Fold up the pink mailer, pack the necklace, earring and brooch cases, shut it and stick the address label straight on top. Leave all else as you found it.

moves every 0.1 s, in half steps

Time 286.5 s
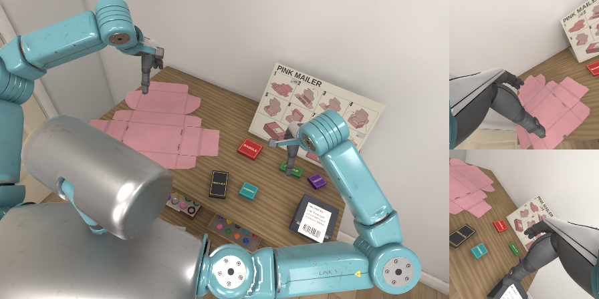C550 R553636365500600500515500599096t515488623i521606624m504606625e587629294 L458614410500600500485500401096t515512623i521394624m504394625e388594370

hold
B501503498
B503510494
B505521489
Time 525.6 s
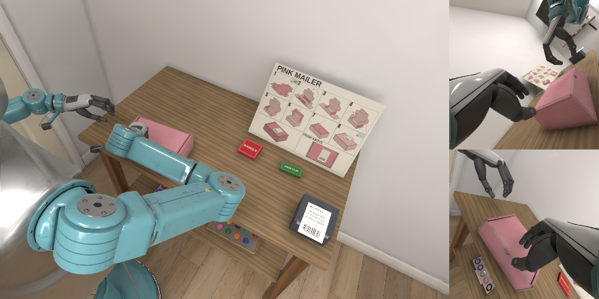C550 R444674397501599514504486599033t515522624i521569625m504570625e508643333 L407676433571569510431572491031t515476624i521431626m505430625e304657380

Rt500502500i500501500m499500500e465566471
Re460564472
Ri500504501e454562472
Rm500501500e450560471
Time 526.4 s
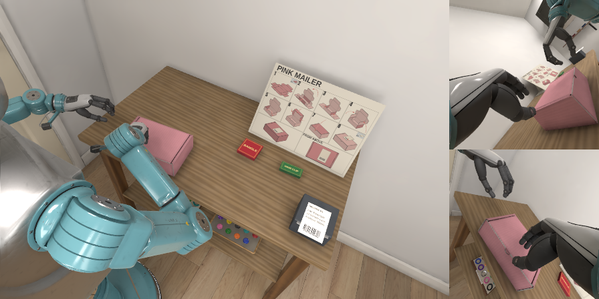C550 R444674396500599514504486599031t515524624i521570625m504570625e489666322 L407676433571569510431572490031t515476624i521431626m505430625e304657380

hold
hold
R547500495515500500500
R593500490528500498500
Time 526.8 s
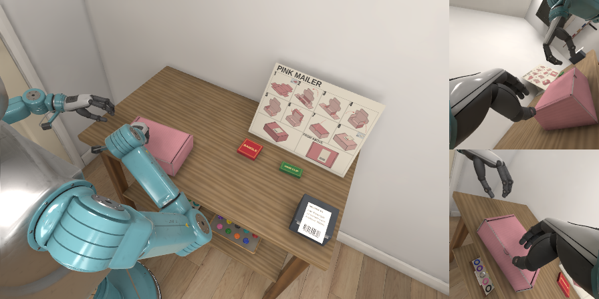C550 R447674397501598518504482598031t515524624i521570625m504570625e492666319 L407676433571569510431572490031t515476624i521431626m505430625e304657380

R617500484534502497500
R615500484536502498500
R609500478536500498500
R603500470534500499500
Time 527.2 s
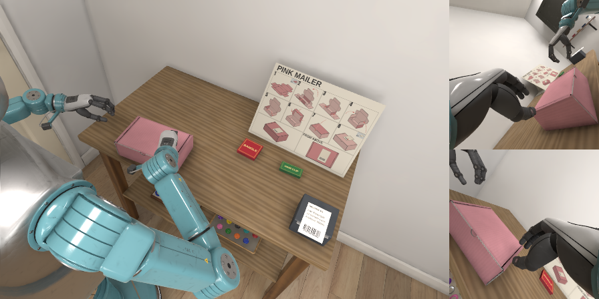C550 R471674394502591542504458591031t515524624i521570625m504570625e507660292 L407676433571569510431572491031t515476624i521431626m505430625e304657380

R598500458532502499500
R589500447530502498500
R577500435528500498500
R567500428525500499500e474456388
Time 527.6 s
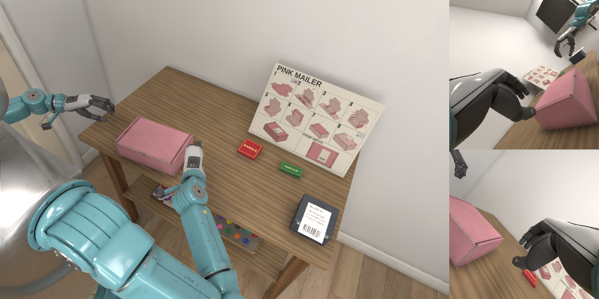C550 R490673384503580561504439579031t515524624i521570625m504570625e511648266 L407676433571569510431572491031t515476624i521431626m505430625e304657380

R563502420523500499500
R562502416521502498500
R569504414517504499500
R577504416515506498500
